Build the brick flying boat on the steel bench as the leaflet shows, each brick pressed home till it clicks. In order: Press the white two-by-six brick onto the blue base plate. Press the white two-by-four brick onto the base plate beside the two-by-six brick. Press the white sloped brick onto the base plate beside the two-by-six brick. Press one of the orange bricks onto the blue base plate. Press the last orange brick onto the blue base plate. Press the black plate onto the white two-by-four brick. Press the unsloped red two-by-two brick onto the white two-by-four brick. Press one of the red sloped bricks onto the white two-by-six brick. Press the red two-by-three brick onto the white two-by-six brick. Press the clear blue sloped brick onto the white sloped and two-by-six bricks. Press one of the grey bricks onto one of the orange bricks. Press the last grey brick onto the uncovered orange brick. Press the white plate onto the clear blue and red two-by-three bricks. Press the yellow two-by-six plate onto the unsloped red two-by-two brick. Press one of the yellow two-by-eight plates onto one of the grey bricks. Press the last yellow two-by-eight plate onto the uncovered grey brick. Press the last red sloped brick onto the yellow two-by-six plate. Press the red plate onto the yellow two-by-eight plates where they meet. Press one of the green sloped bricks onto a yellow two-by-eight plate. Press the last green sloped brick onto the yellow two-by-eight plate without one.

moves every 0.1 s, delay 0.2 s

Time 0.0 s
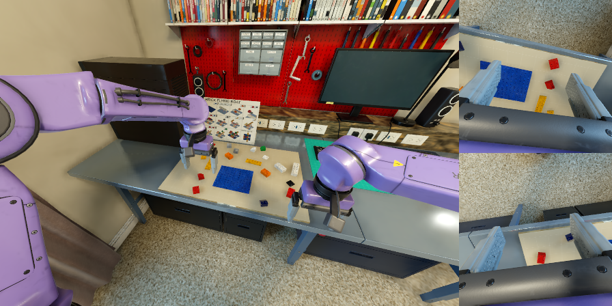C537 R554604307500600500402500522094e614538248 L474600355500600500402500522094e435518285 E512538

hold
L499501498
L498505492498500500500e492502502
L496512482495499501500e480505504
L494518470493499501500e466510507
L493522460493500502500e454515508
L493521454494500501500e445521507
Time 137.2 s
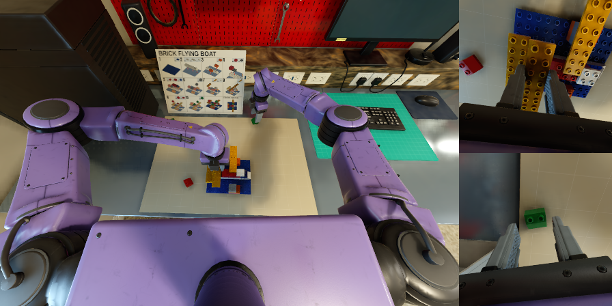C563 R534661384500600500525500403048e573585313 L489649307500600500600500497031e408573306 E499563

L522517479
L512517489
L504512496
L501507499
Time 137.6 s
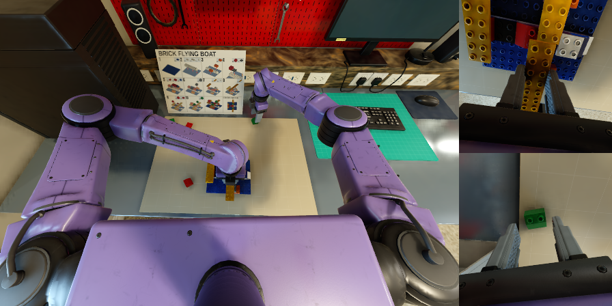C563 R534661384500600500525500403048e572586312 L501653296499600500600501497031e422575310 E499563

hold
hold
hold
L500502500
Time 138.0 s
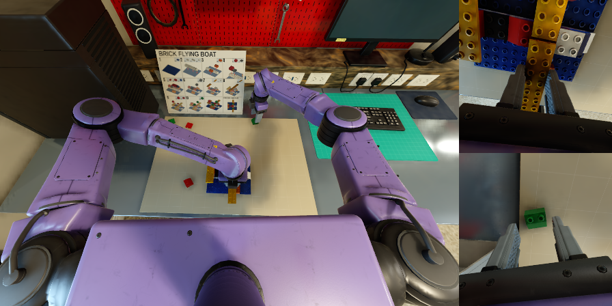C563 R534662384500600500525500403048e573586312 L503656295500600500600500497031e424577310 E499563

L500504500500501500500
L500505500
L501505501
L501504501
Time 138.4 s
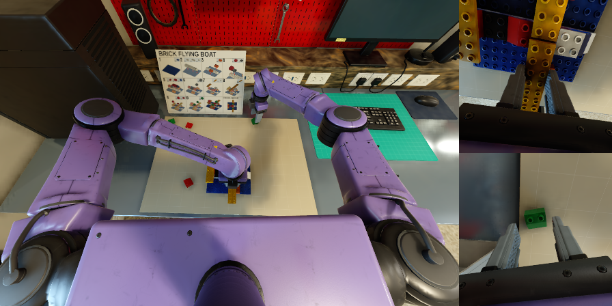C563 R534661384500600500525500403048e573586312 L503657295500600500600500496031e424578310 E499563

L501503501
L500504500
L500506500
L500510499
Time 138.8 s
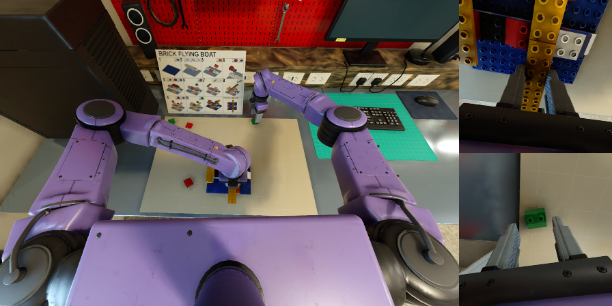C563 R534661384500600500525500403048e573586312 L503658295500600500600500496031e424579310 E499563

L500514499
L500514499
hold
hold
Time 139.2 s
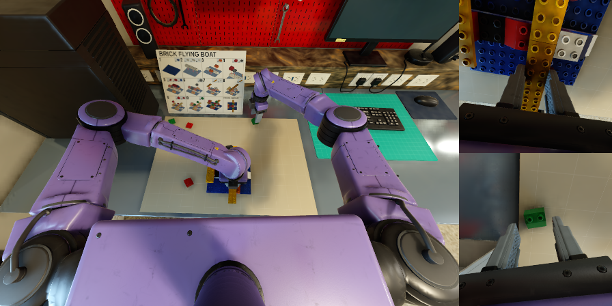C563 R534661384500600500525500403048e573586313 L503659295500600500600500496031e425579311 E499563

hold
L500506499e500508499
L500501499
L500500499
L500500499500500500510
hold
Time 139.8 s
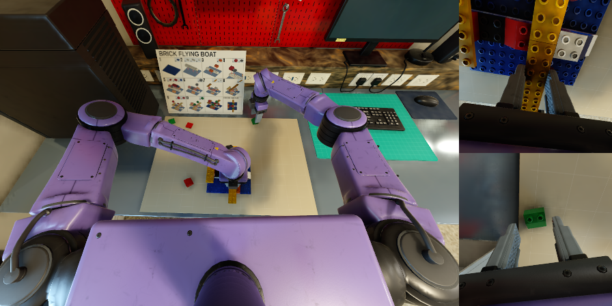C563 R534661384500600500525500403048e573586313 L503659295500600500600500496031e424579311 E499563

hold
hold
L499498500
L499490501
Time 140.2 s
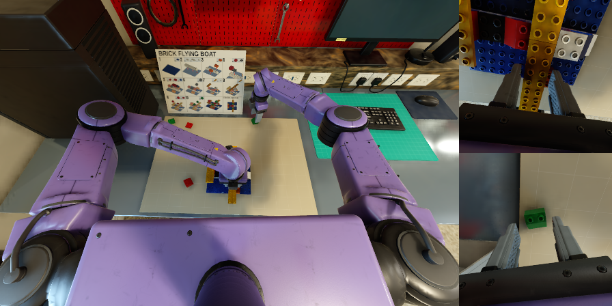C563 R534661384500600500525500403048e573586313 L503659295500600500600500496041e424579310 E499563

L496480501500502500500
L485474501500509500500
L471474502500518500507e465488491
L453481504500527500500e448493483
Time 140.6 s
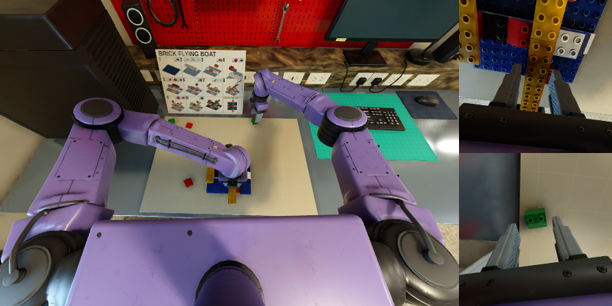C563 R534661384500600500525500403048e573586312 L502655295500600500600500495041e423578310 E499563

L440489505500533500500e434501473
L431497506500537501500e428505464
L428502505500538501500
L428508505500539501500
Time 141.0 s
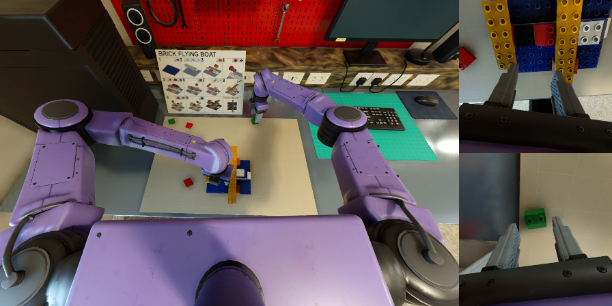C563 R534662384500600500525500403048e572586312 L488650296501600500594499467048e409575306 E499563

L431513505500538501500
L439520504500535501500e450511445
L450525503500531501500e465513454
L467527502500521501500e480514470
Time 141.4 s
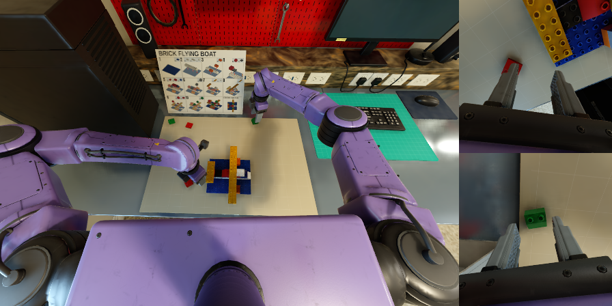C563 R534661384500600500525500403048e573586313 L465652298501600501572500431048e386576290 E499563

L482525502
L493517501
L499509500
L500503500
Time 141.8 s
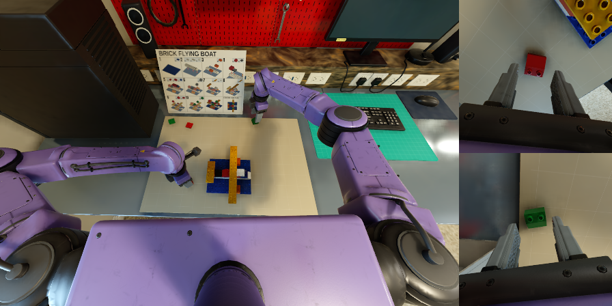C563 R534661384500600500525500403048e573586313 L455660299500600500555500416048e377580278 E499563

hold
hold
L500506500500501500500
L500513500
L500519500
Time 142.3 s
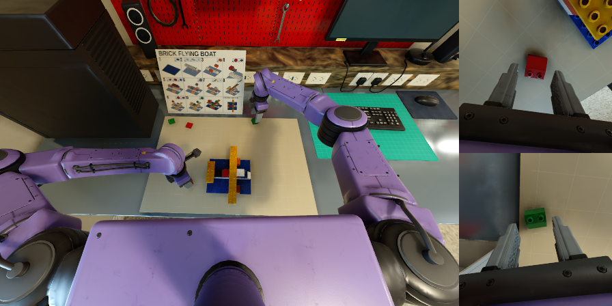C563 R534661384500600500525500403048e573586313 L455661299500600500554500416048e377581278 E499563

L500520499
L500515500
L500510500
hold
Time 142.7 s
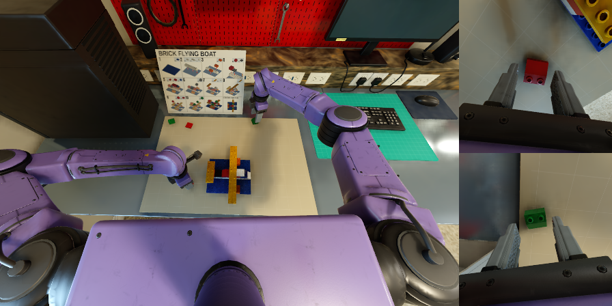C563 R534661384500600500525500403048e573586312 L454666299500600500554500416048e378583279 E499563

hold
hold
L500500500500500500460
L500500500500500500460
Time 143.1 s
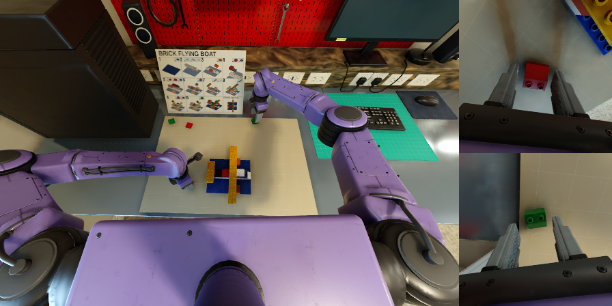C563 R534661384500600500525500403048e573586312 L454669299500600500554500416048e378584279 E499563

L500500500500500500469
hold
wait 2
L501492500500502500500
L503483501500504500500
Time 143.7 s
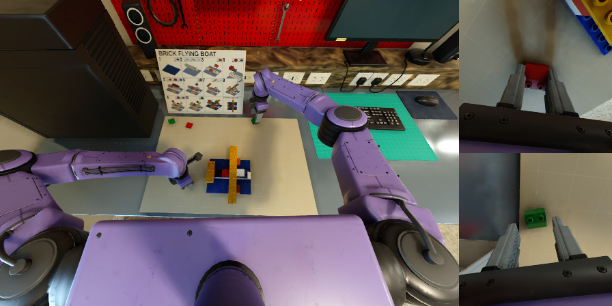C563 R534661384500600500525500403048e573586312 L454669299500600500554500416030e378584279 E499563

L509473503500510500500
L516468505499515500500e506489512
L524467508499520500500e515490521
L530468511500522500500e519490526
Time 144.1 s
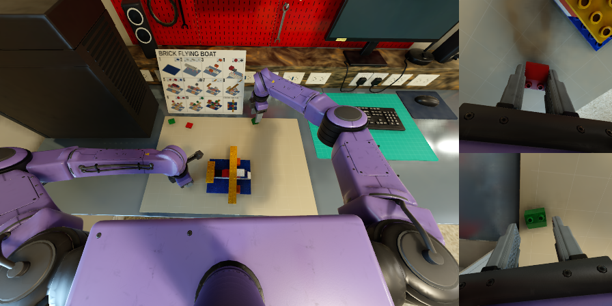C563 R534661384500600500525500403048e573586313 L456663300500600500548500412030e378582280 E499563

L535471512500524500500e526491531
L538473513500524500500
L538478513500523500500
L537484513500521500500
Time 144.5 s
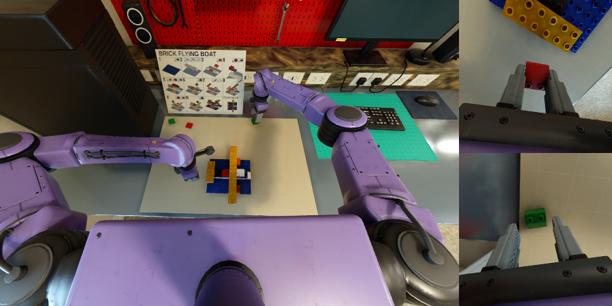C563 R534661384500600500525500403048e573586312 L465653303500600500526500403030e384579287 E499563

L531495510500518500500
L524504508500514499500
L514511505500510499500
L507513502
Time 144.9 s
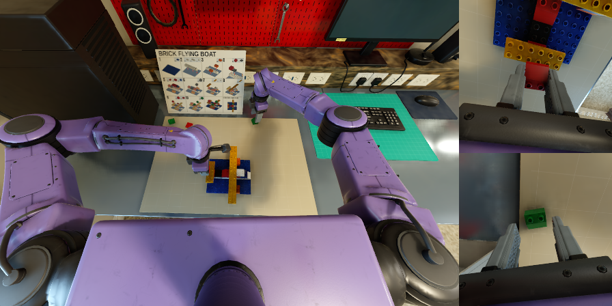C563 R534661384500600500525500403048e572586312 L476649307499600500503500400030e394576297 E499563

L502511501
hold
hold
hold
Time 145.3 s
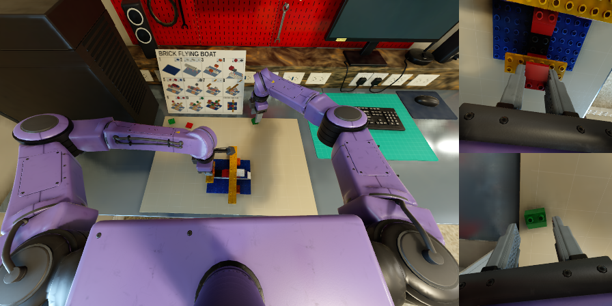C563 R534661384500600500525500403048e573586312 L479653308500600500496500400030e398579299 E499563

hold
L500502499e499505499
L500505499
L500506499
L500506500
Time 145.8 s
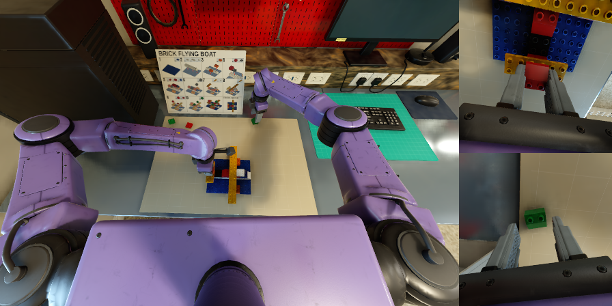C563 R534661384500600500525500403048e573586312 L479653308500600500496500400030e398579299 E499563

L500506500
L500507500
L500510500
L500513500
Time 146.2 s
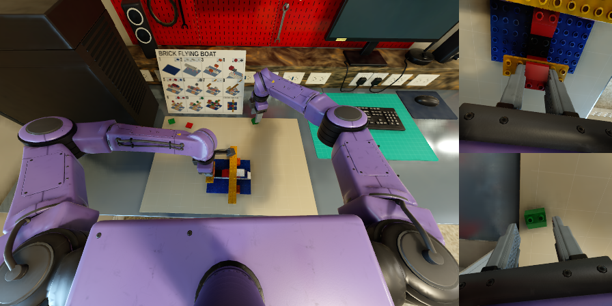C563 R534661384500600500525500403048e573586312 L479655308500600500496500400030e398581299 E499563

L500513500
hold
hold
hold
